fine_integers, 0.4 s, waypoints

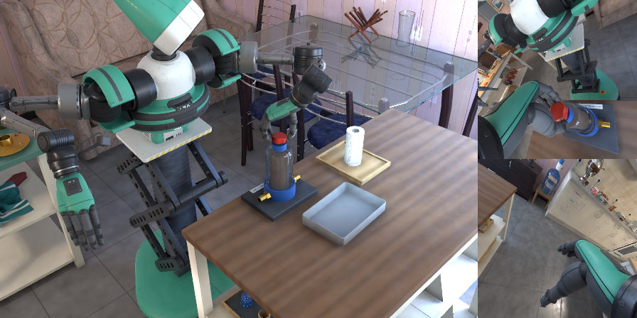R 369 -449 211, 0 1 -100, 97 -25 0, 96, tips 15 -12 123, 21 106 124, 4 106 125, -13 107 122, -28 104 102. L 418 133 231, 0 0 -100, 84 54 0, 40, tips 15 -19 125, 21 -73 125, 4 -74 126, -12 -72 122, -27 -75 109. Base. Camera 1259 -701 968, -64 52 -57, 65 76 -5
36949,-44924,21070,-24773,-19259,-89,9600,1497,-1205,12306,2110,10566,12424,396,10633,12532,-1253,10669,12162,-2814,10436,10222,41819,13291,23144,-15102,-27542,-10,3963,1521,-1886,12463,2111,-7284,12543,396,-7414,12577,-1241,-7236,12159,-2726,-7482,10922,0,0,0

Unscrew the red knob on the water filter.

36971,-44900,21053,-24771,-19260,-83,9600,1492,-1200,12307,2112,10562,12425,393,10631,12533,-1256,10666,12164,-2816,10434,10224,41933,13334,23010,-15086,-27564,-33,1974,1824,-5562,11159,2015,-5199,11930,393,-6371,12158,-1242,-7021,12163,-2725,-7082,10922,17,-10,5
